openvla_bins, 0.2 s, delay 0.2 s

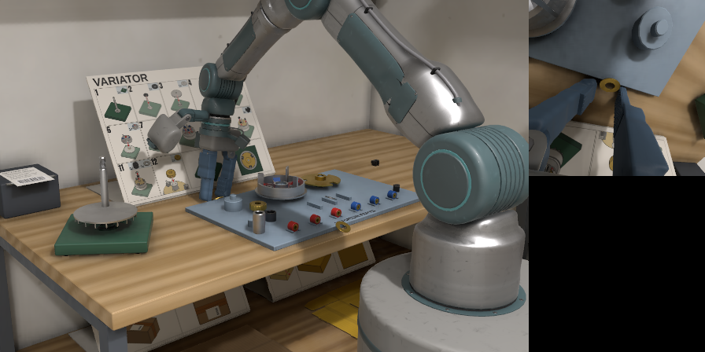R -124 42 1423, -13 98 16, -69 3 -73, 33. Base. Camera 460, 1 -96 -28

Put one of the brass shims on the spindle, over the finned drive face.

128 128 128 128 128 128 74 128 128 128
